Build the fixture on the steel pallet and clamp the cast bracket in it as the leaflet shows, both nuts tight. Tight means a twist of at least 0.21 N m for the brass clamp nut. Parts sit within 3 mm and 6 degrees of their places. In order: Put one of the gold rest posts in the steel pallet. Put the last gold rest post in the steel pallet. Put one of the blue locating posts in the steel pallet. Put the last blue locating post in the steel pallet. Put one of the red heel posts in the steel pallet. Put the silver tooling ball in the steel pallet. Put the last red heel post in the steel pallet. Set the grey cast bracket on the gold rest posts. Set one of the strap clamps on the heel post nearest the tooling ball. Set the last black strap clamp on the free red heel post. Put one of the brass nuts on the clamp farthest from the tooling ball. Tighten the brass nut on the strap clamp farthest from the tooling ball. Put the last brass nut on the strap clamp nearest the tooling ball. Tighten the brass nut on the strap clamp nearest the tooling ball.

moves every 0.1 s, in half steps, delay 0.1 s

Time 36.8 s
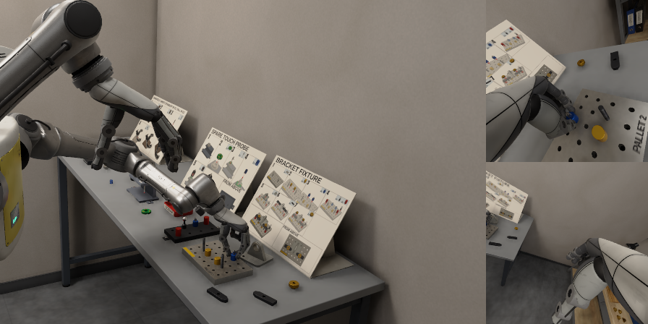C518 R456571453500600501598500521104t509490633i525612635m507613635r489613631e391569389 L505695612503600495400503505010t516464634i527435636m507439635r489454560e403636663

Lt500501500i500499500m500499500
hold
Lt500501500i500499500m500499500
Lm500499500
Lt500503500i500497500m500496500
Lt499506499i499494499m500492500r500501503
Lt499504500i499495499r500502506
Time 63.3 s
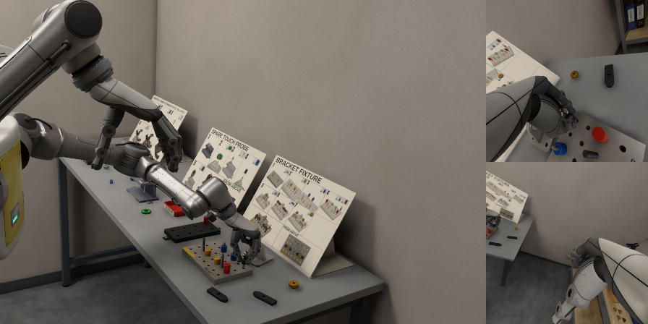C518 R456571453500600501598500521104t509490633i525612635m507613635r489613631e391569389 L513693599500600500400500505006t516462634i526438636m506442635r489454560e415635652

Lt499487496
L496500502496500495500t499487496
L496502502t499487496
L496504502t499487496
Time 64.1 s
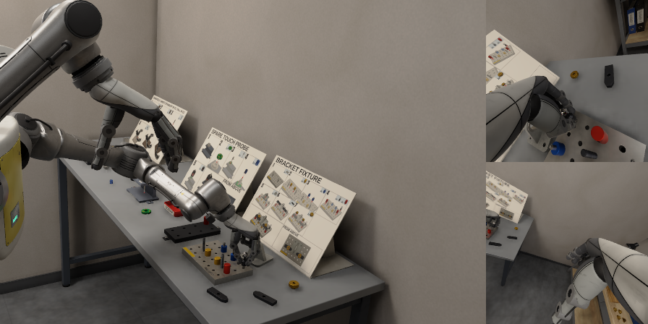C518 R456571453500600501598500521104t509490633i525612635m507613635r489613631e391569389 L513694599502600498400503505006t516462634i526438636m506441635r489454560e413637653

L498506503t498487495
L496506502t498487496
L497506501t498487496
L497508501t498487496
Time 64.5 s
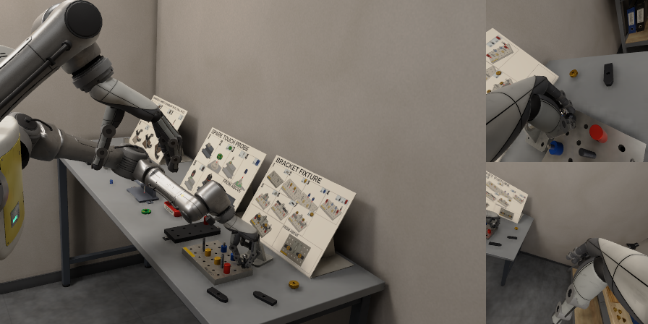C518 R456571453500600501598500521104t509490633i525612635m507613635r489613631e391569389 L513696599502600498400503505006t516462634i526438636m506441635r489454560e413638652

L497506501t498487496
Lt498487496
Lt498487496i497511496
Lt498487496
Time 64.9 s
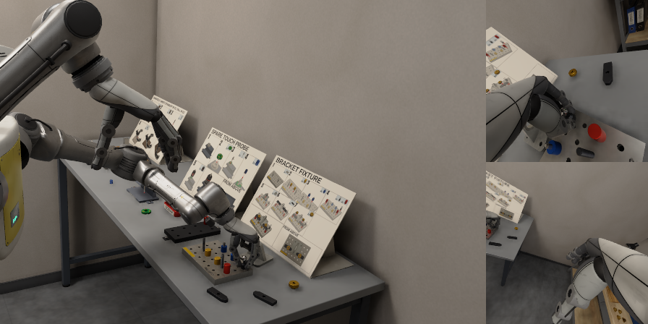C518 R456571453500600501598500521104t509490633i525612635m507613635r489613631e391569389 L513697599502600498400503505006t516462634i526438636m506441634r489454560e413639652

Lt498487495
L498500503t499493498i499506498m500501500
Lt500500501i501500500m500500501
Lt500501500i500499500m500499500
hold
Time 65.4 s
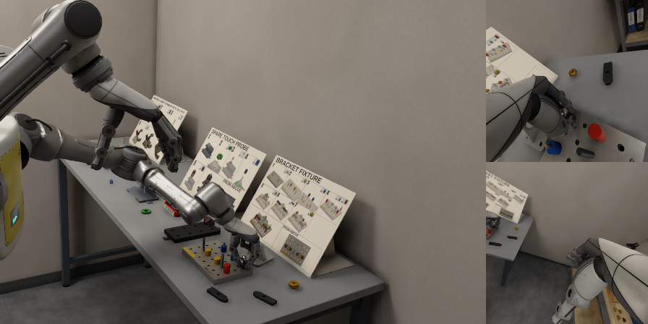C518 R456571453500600501598500521104t509490633i525612635m507613635r489613631e391569389 L513697599503600498400503505007t516463635i527438636m506441635r489454560e413639652

Lt500501499i499499499m500498499
Li500499500m500498500
Lt499505500i500495500m500494500r500500501
Lt499508500i500491500m500491501r500502505
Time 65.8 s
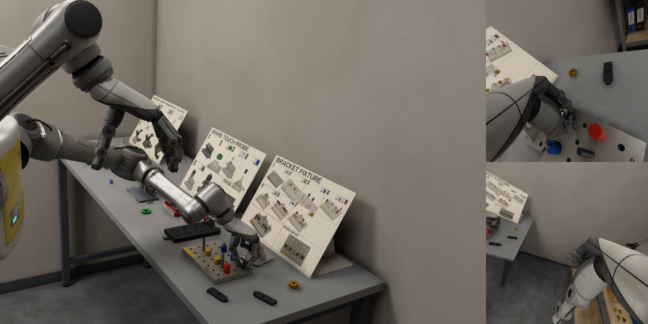C518 R456571453500600501598500521104t509490633i525612635m507613635r489613631e391569389 L513697599502600498400502505012t516465634i526434636m506438634r489454560e413639652

Lt499509500i499494499r500501506
Lt499507500i499498499r500501506
Li500501500m500498500r500501506
hold
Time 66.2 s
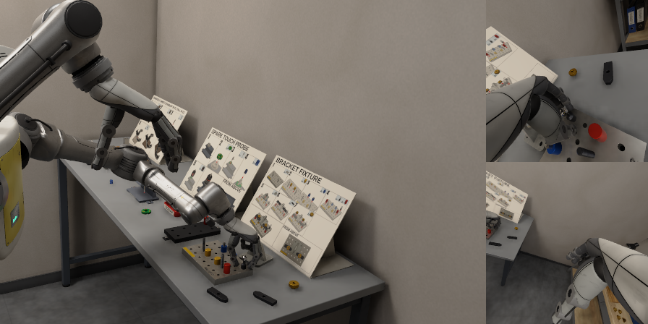C518 R456571453500600501598500521104t509490633i525612635m507613635r489613631e391569389 L513697599502600498400502505027t515473634i525429635m506431635r489455567e413639652

L497490501r500501503
L497474501t500500501
L497448501t500497501r500500501
L495422504t501495500e510452515
